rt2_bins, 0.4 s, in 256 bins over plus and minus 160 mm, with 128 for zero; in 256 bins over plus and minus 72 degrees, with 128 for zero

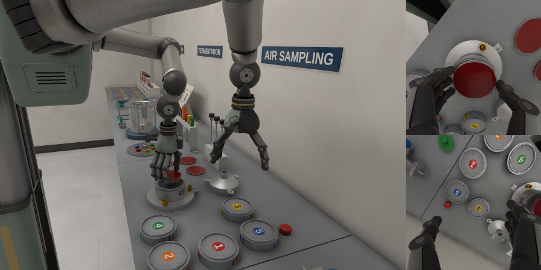R 490 -229 230, 1 0 -100, -69 73 0, 123, tips 0 -71 145, 23 69 147, 0 70 147, -23 70 147. L 343 4 103, -2 -1 -100, 73 69 -2, 82, tips 0 52 145, 23 -42 147, 0 -47 147, -23 -42 147. Base. Camera 152 -817 527, 34 88 -32, 93 -36 2

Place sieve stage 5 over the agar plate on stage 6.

0 156 84 96 128 128 129 8 128 128 128 128 128 128 128 128 128 128 128 128 130 122 127 128 128 128 120 128 128 128 128 128 128 128 128 128 128 128 128 128 128 128
